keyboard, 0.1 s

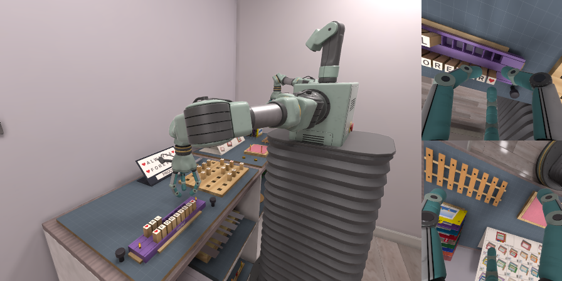R 513 213 1547, 0 100 0, -64 0 -76, 142, tips 0 -82 147, 71 41 147, -71 41 147. L -104 384 645, -2 100 -2, -28 2 96, 36, tips 0 26 147, 22 -13 147, -22 -13 147. Base. Camera 492, -1 28 96, 100 2 0

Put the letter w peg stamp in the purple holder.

L> d14 w16 q8
